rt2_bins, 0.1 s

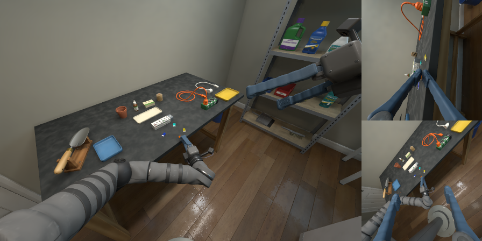R 420 -213 1255, 47 49 -73, 27 -87 -41, 124. L 594 19 878, 92 38 -13, -10 -9 -99, 0. Camera 104 5 1435, 76 5 -65, 6 -100 0

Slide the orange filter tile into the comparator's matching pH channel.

0 128 128 128 128 128 128 0 131 134 133 117 139 127 255
